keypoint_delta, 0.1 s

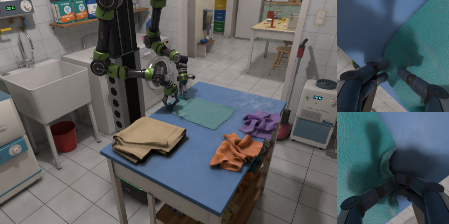R -7 762 1364, -1 100 0, -97 -1 -25, 0, tips 0 -6 141, 12 10 144, -12 10 144. L 78 744 1502, 0 100 0, 17 0 -98, 14, tips 0 16 145, 12 -15 147, -12 -15 146. Base. Camera 1638, -2 51 86, 100 3 0

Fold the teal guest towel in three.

R500503500500500500500500500t500521488i500481491m500482491 L499496500502501492499500510t500505500i500494500m500494500 B500500500
